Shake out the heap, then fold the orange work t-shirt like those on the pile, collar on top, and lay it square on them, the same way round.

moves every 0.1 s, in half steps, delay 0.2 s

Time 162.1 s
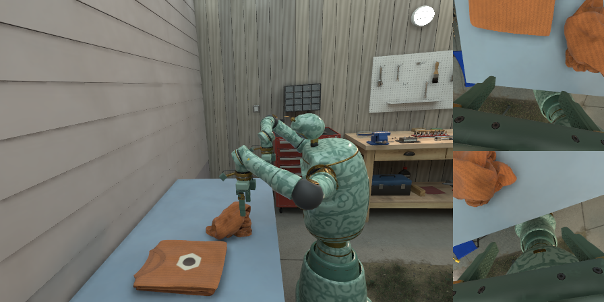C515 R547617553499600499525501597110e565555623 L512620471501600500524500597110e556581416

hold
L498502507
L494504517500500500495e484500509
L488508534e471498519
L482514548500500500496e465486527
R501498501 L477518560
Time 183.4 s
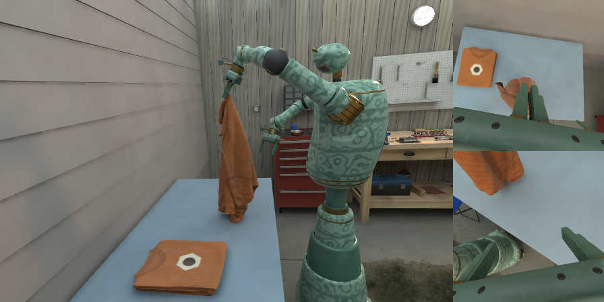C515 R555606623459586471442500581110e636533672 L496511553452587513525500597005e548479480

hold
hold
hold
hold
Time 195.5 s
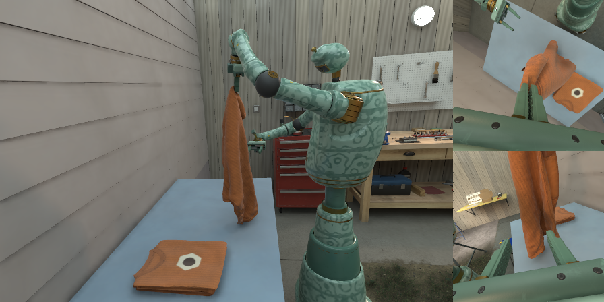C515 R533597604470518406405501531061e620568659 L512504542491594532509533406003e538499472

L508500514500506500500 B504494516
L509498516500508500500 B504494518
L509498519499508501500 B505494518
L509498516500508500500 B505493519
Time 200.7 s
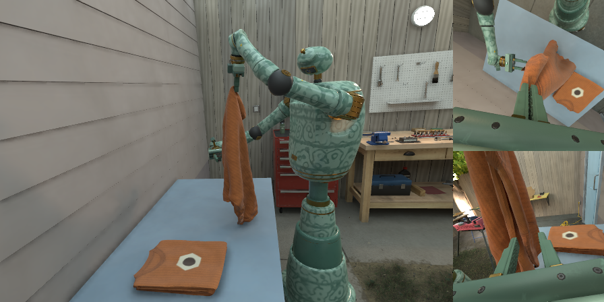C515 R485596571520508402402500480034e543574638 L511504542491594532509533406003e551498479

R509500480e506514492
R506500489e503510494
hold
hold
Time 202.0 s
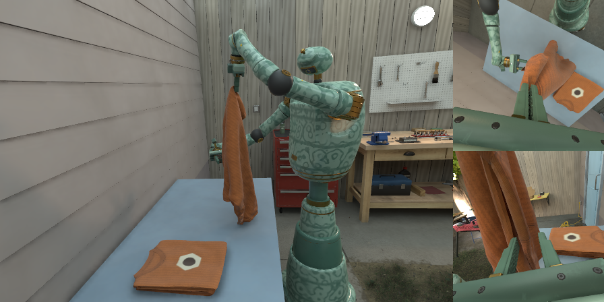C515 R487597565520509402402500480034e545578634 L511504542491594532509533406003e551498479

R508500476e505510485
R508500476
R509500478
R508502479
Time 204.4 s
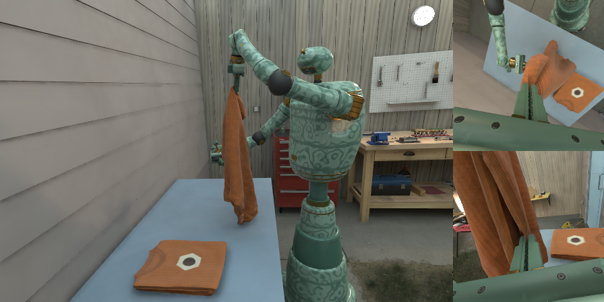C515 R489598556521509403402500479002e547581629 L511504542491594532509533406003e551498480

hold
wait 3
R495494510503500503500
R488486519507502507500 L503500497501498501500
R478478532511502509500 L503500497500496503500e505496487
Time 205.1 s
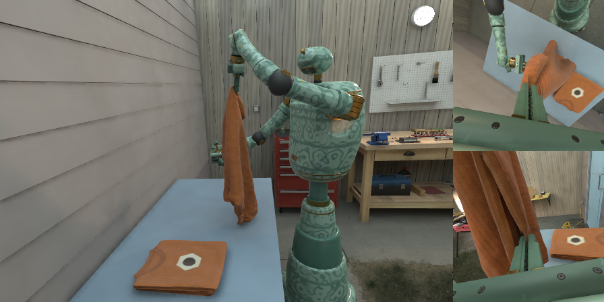C515 R489598556521509403402500479002e547581629 L511504542491594532509533406003e551498480

R472472540515504510500 L503500494500496503500e508494482
R469466549519504515500 L503500494501496504500e505498485
R470460556521504516500 L504502493501494504500
R476458559522506518500 L503502492501494504500
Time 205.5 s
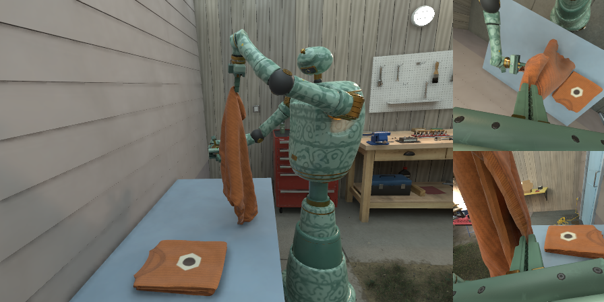C515 R485594562518518403402496481002e544578634 L512504541489594532511534406003e551497477

R486456558522506518500 L503502494501494504500
R498456557521504516500 L504502493501494504500
R505454558521504516500 L504502493501494504500
R511452561521504516500 L503502492501494504500
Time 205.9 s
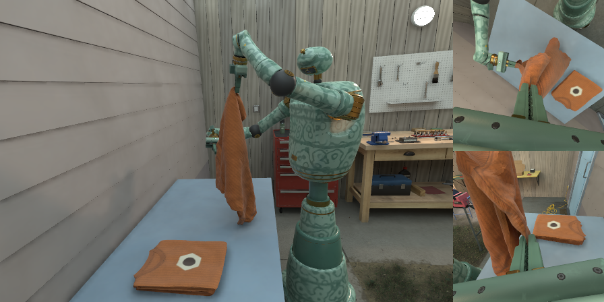C515 R479583576509538408402485484002e544570647 L512505540484593533514535407003e552499473

R514450567521504516500 L503500492501494504500
R515450568521504516500 L503500494501494504500
R514450564521504516500 L503502494501494504500
R513448557521504516500 L504502493501494504500
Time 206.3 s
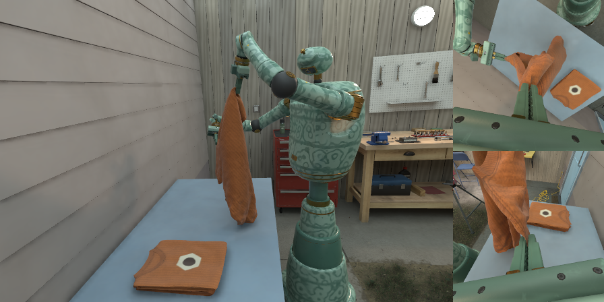C515 R481574589501552415404477484002e546564657 L512506538480592533517536408003e552500471

R507446548522504518500 L503502492501494504500
R502444540522506518500 L503502492501494504500
R496442534521506516500 L503502492501494504500
R491438531521504516500 L503502492501494504500
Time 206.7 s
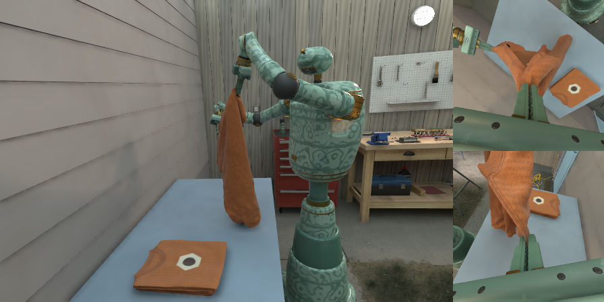C515 R483563602491565424407467483002e550555668 L513507537475591533521538410003e553501468

R485438531522504518500 L503502492501494504500
R482436528522506518500 L502502493500494506500
R484434524522506518500 L502502493500494506500
R487432518522506518500 L504502493501494504500
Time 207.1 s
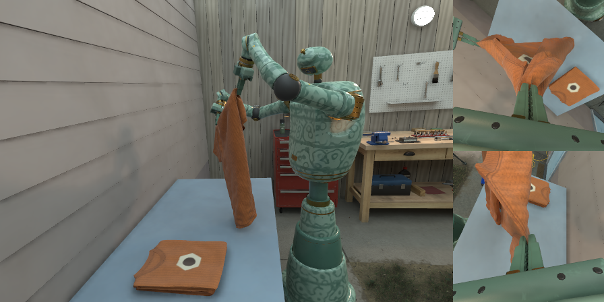C515 R481549609479574437411458481002e548545670 L513507535471590532524539411003e554502466

R491432514522504518500 L504502493501494504500
R494432511524504516500 L504502493501494504500
R494432511524506516500 L503502492501494504500
R495430510522506518500 L503502492501494504500
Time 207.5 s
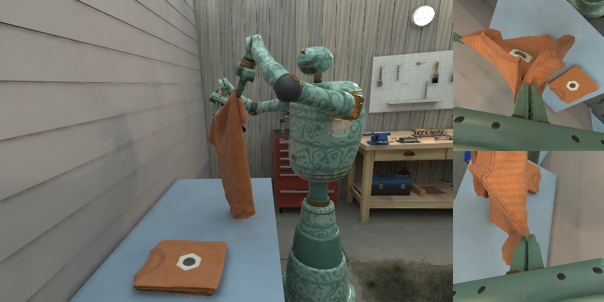C515 R478533614465581453417450476002e543533668 L514508534466589531527541413003e554504463

R497428508521506516500 L503502492503494503500
R497434508519504515500 L503500494501494504500
R497442506517504515500 L503500494
R498456504514504512500 L503500494500496503500
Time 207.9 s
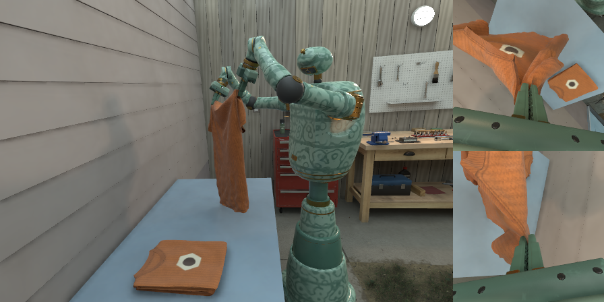C515 R477520615455583467421445471002e541525666 L514509532462587531529542414003e555504461

R500470503510502507500
R500484500 L501500499
hold
hold
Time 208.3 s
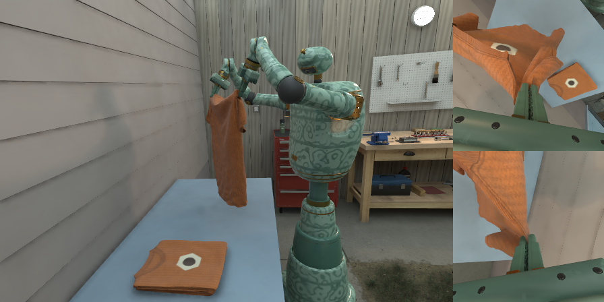C515 R476510616447582477425443467002e539518664 L514509531460587529531543415003e556505460

R501500501
hold
hold
hold
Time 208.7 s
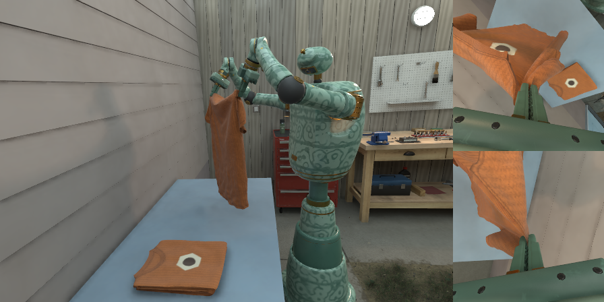C515 R476509617447582477425442467002e539518663 L514509531460587529531543415003e556505460

hold
hold
hold
hold
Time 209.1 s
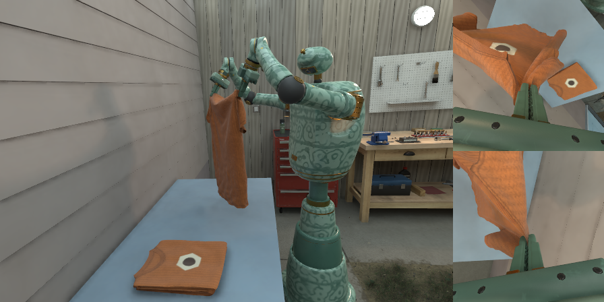C515 R476509616447582477425442467002e539518663 L514509531460587529531543415003e556505460

hold
hold
hold
hold
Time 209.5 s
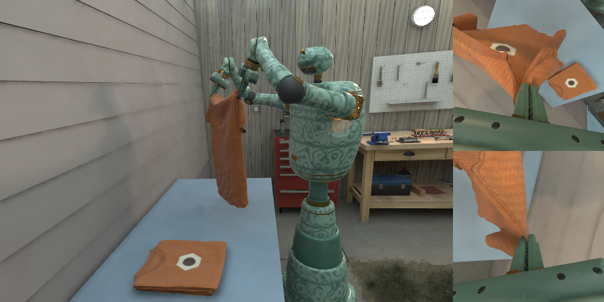C515 R476509616447582477425442467002e539518663 L514509531460587529531543415003e556505460

hold
hold
hold
hold
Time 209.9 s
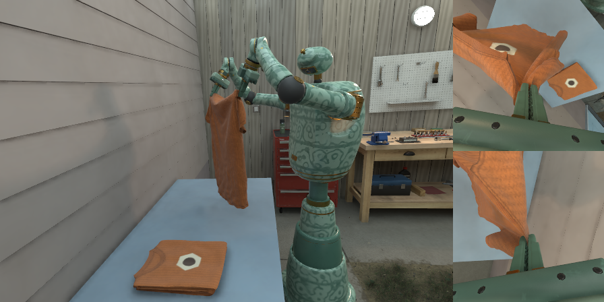C515 R476509617447582477425442467002e539518663 L514509531460587529531543415003e556505460

hold
hold
hold
hold
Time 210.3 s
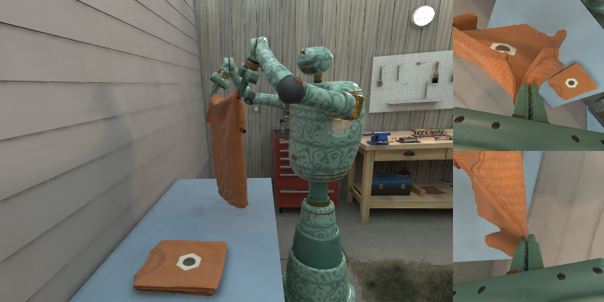C515 R476509616447582477425442467002e539518663 L514509531460587529531543415003e556505460

hold
hold
hold
hold
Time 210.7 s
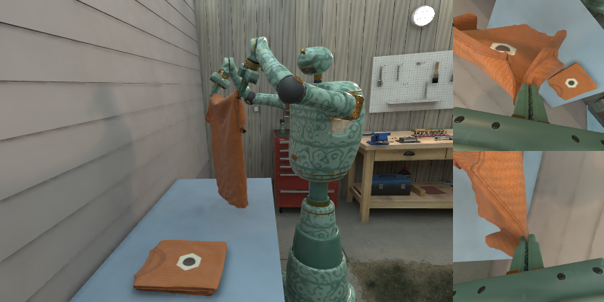C515 R476509616447582477425442467002e539518663 L514509531460587529531543415003e556505460

hold
hold
L503498500499502501500
L501498499497508503500
R500498503 L501498499494514505500
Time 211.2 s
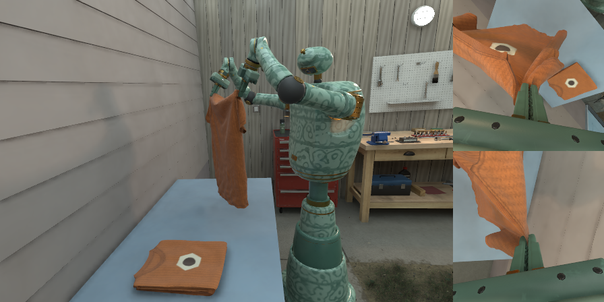C515 R476509616447582477425442467002e539518663 L514509531460587529530543415003e556505460

L503500497493518507500
R500500503 L503498497490522507500
R500500503 L503498497488524508500
R500498506 L503500497487526510500
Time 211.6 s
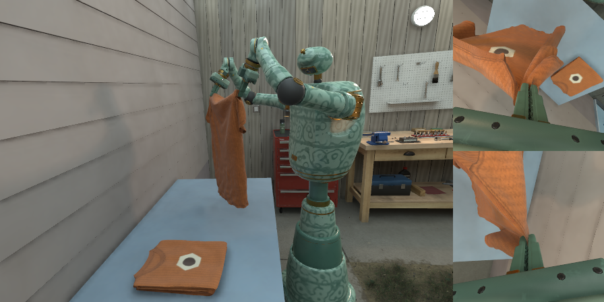C515 R476509617447582477425442467002e539518663 L514509531459586530519540410003e555506460

R500498506 L503500497487526510500
R500498503 L504498496487526510500
R500498503 L504498496488526508500
R500498503 L503498497488524508500e493514507
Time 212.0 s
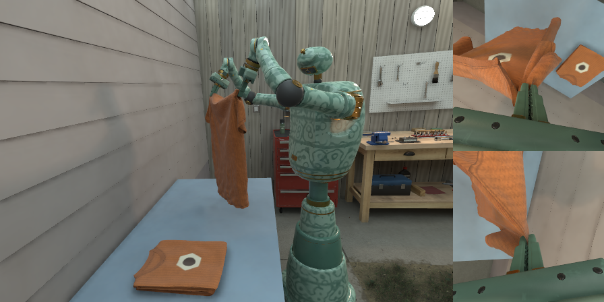C515 R475509618447582477425442467002e539518664 L515509530459586530498531405003e555507460

R500498503 L501500499490520507500
R500498503 L501500499493516504500
L501498499496510504500
R501498501 L501498499497506503500
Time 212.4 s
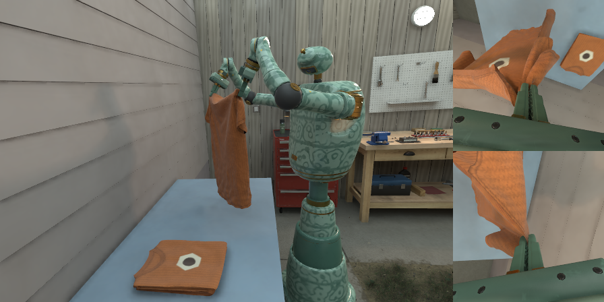C515 R475509619447582477425442467002e539518664 L515509529460587530479523405003e553510462

hold
hold
hold
hold
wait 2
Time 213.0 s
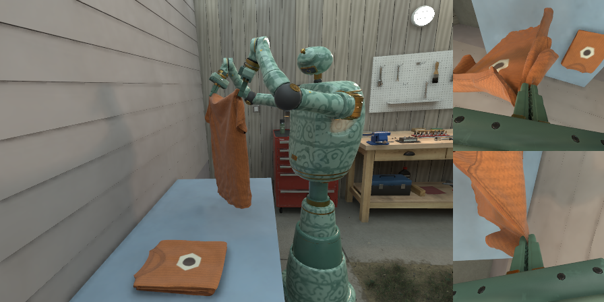C515 R475509619447582477425442467002e539518664 L515509529460587530476521405003e553510462

R471454486 L472456485
R446416474501500501500 L446418474e509438519
R458438476 L460438478
R493486493 L495486494
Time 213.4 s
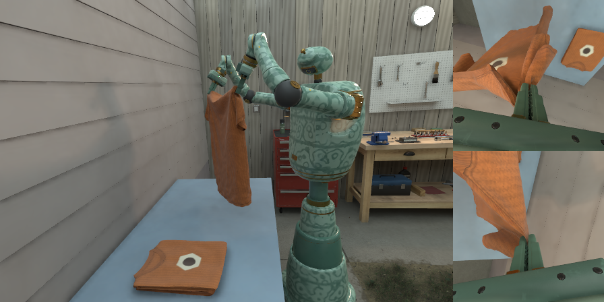C515 R471503617448582476425443467002e537515661 L511503528460587530476521405003e553508463

R552544525 L553544524
R603594551 L603592551
R610598550499498499500e582572607 L606596551
R566554526e549536552 L562552524e500518492
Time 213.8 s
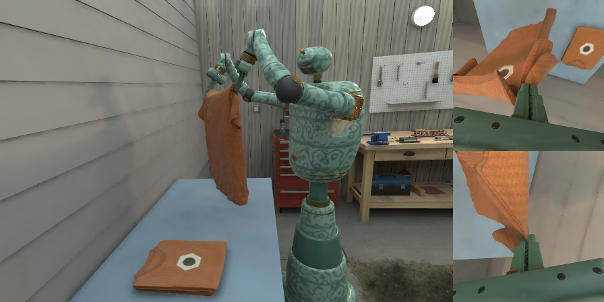C515 R474505618446581478426442467002e537513659 L514506529459586530476521405003e555504462

R497498494 L497498494e499500501
R427438464 L430440464e497476517
R388398449 L391402449
R408410458 L409412456
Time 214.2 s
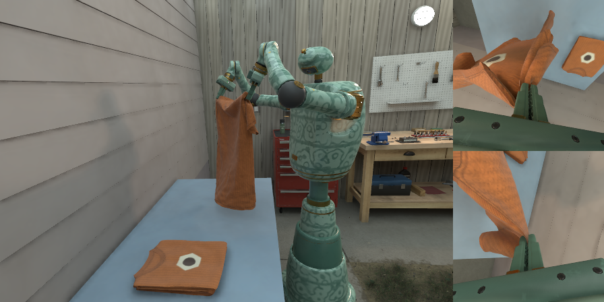C515 R482512622447582477425442467002e546522672 L522512533460587529476521405003e555509459

R461456482 L462456481
R525514512 L524512511
R581572539 L578570539
R603602548 L602598550
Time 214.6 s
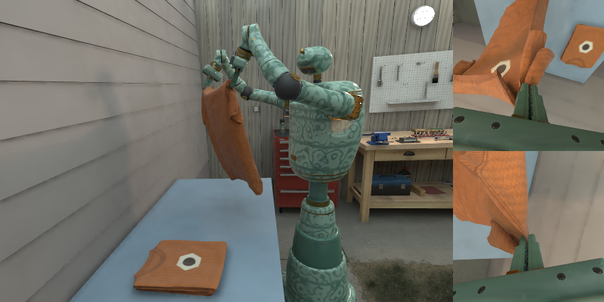C515 R467499615448582477425443467002e533509653 L507499525460587530476522405003e554501464

R573570530 L571568532
R522522506 L521522505
R469484482 L471486481e496502507
R443466472 L443466472e494500511
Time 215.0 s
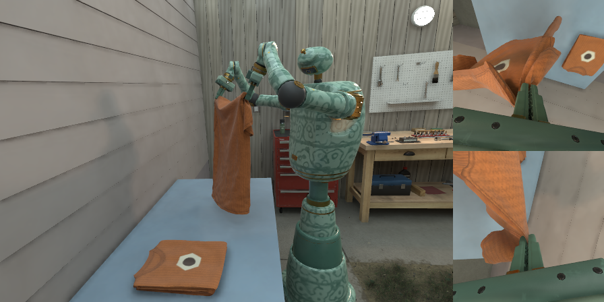C515 R484514623446581477426441467002e546522671 L523514534459586529476521405003e555509459

R458474479 L458474482
R487490495 L487490495
hold
hold
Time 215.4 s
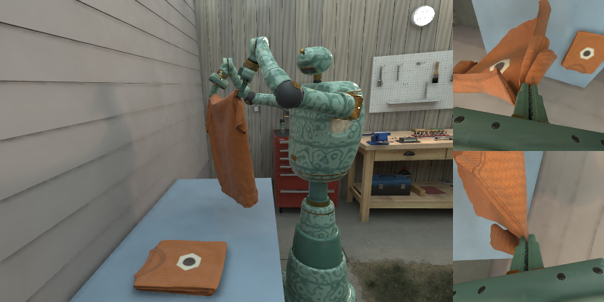C515 R474509618448582477425443467002e539518664 L514510529460587530476522405003e554508460

hold
hold
hold
hold
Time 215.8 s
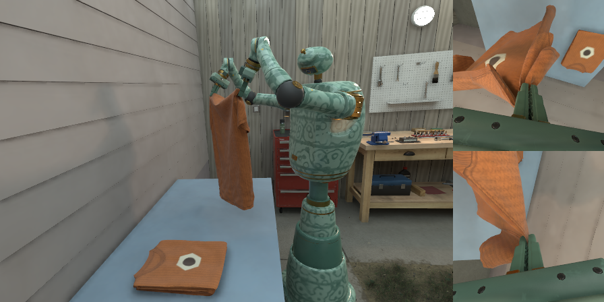C515 R475509619447582477425442467002e539518664 L515509529460587530476521405003e554508460

R504496502
R503496503 L504498502
hold
hold
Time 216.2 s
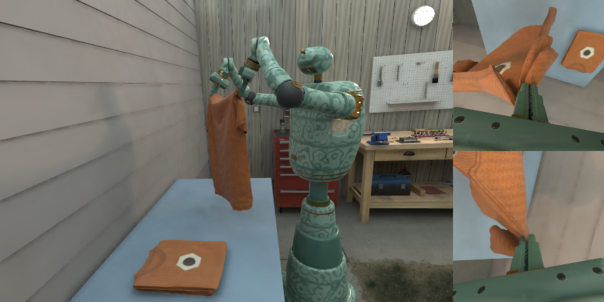C515 R475509619447582477425442467002e539518664 L515509529460587530476521405003e554508460

hold
hold
hold
hold
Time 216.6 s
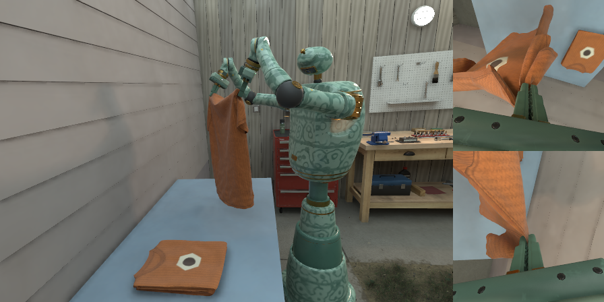C515 R475509619447582477425442467002e539518664 L515509529460587530476521405003e554508460

hold
hold
hold
hold
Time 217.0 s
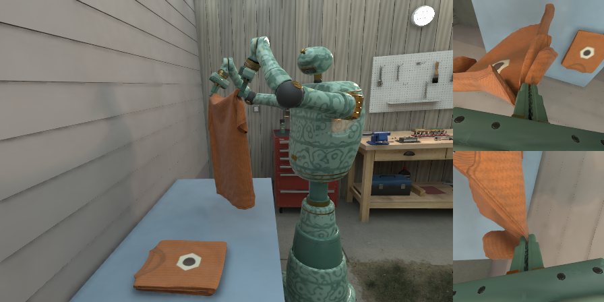C515 R475509619447582477425442467002e539518664 L515509529460587530476521405003e554508460

hold
hold
hold
hold
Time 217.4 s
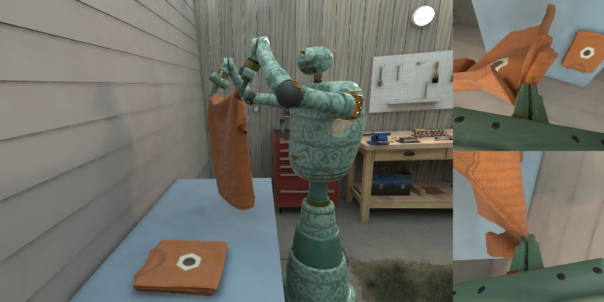C515 R475509619447582477425442467002e539518664 L515509529460587530476521405003e554508460

hold
hold
hold
hold
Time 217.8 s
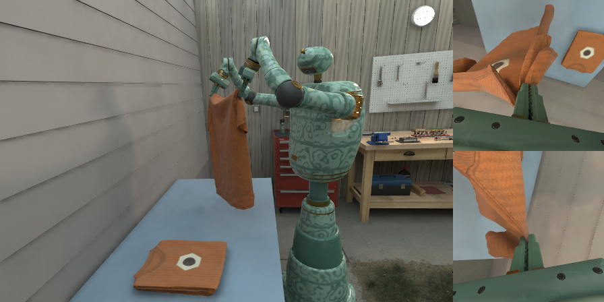C515 R475509619447582477425442467002e539518664 L515509529460587530476521405003e554508460

hold
hold
hold
hold
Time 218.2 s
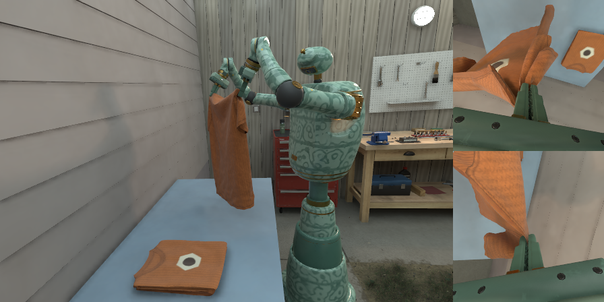C515 R475509619447582477425442467002e539518664 L515509529460587530476521405003e554508460

hold
hold
hold
hold
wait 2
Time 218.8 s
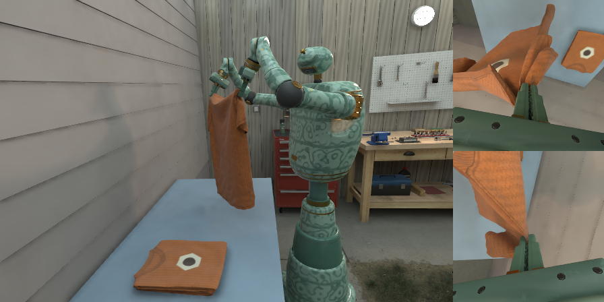C515 R475509619447582477425442467002e539518664 L515509529460587530476521405003e554508460

hold
hold
hold
hold
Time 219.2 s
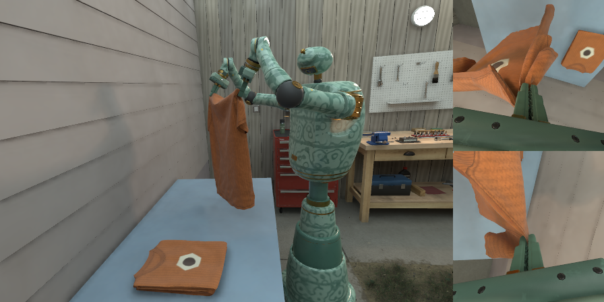C515 R475509619447582477425442467002e539518664 L515509529460587530476521405003e554508460

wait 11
B501502502
B505512511
B510526524
B513537534
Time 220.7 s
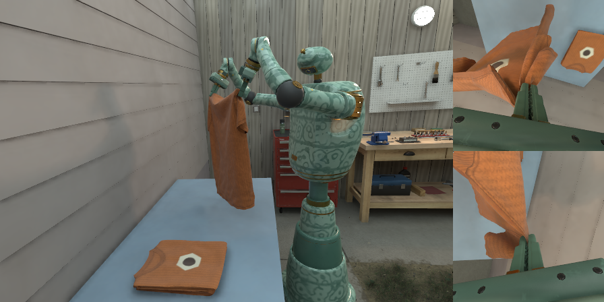C515 R475509618447582476426442467002e539518664 L515509529460587529477521405003e555508460

B514539536
B512532530
B506517516
hold
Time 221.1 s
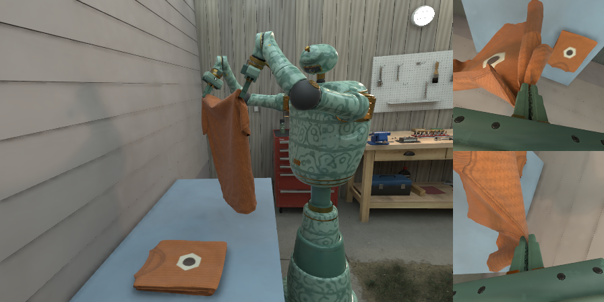C515 R467509585450582472429443459002e528518641 L516510500457586526486522403003e561508440

hold
hold
hold
hold
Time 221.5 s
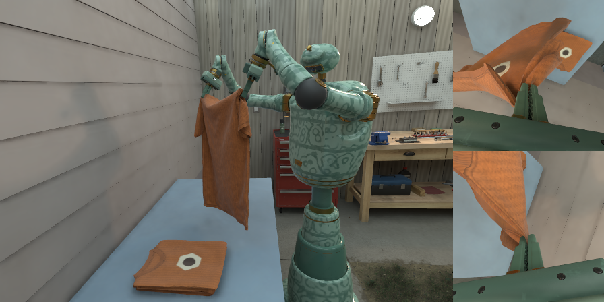C515 R466509584450581470430442459002e525518634 L517509500456587524487521403003e564508434

hold
hold
hold
hold
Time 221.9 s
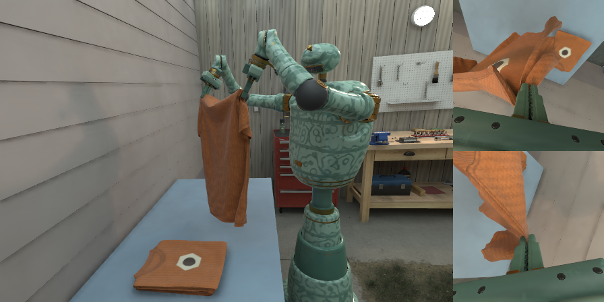C515 R466509582450582471430442458002e524518634 L517509498456587525488522403003e564508434

hold
hold
hold
hold
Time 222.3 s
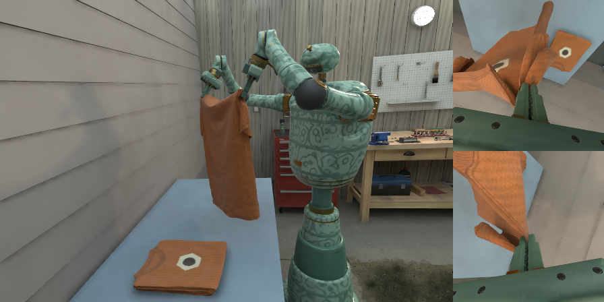C515 R466509582450582471430442458002e525518634 L516509497456587525488522403003e564508434

hold
hold
hold
hold
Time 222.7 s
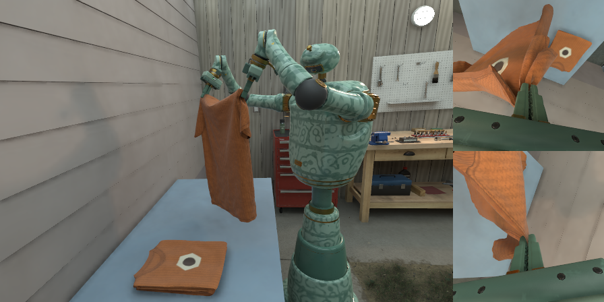C515 R466509582450582471430442458002e525518634 L516509498456587525488521403003e564508434

hold
hold
hold
hold
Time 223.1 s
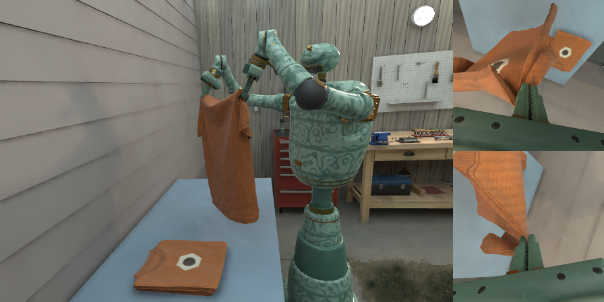C515 R466509582450582471430442458002e525518634 L517509498456587525488521403003e564508434

hold
hold
hold
hold
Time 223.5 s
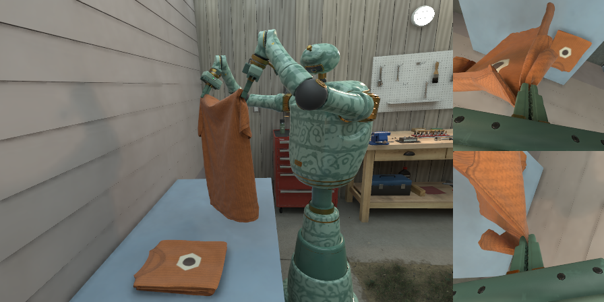C515 R466509582450582471430442458002e525518634 L516509498456587525488521403003e564508434

hold
hold
hold
hold
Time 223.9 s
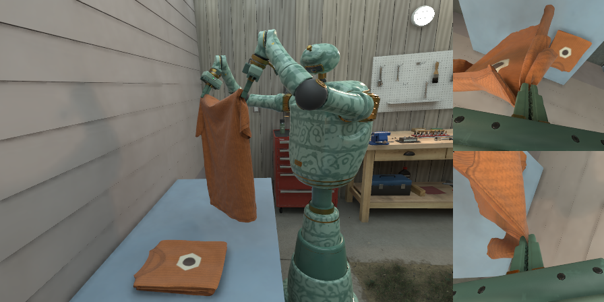C515 R466509582450582471430442458002e525518634 L516509498456587525488521403003e564508434

hold
hold
hold
hold
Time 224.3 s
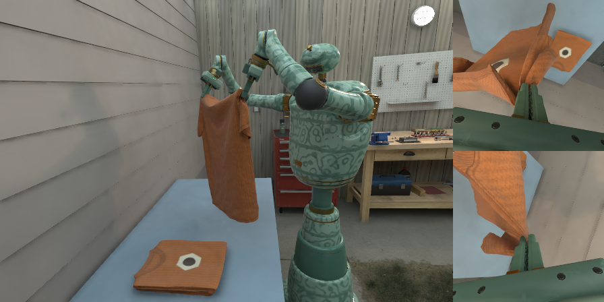C515 R466509582450582471430442458002e525518634 L516509498456587525488521403003e564508434

hold
hold
hold
hold
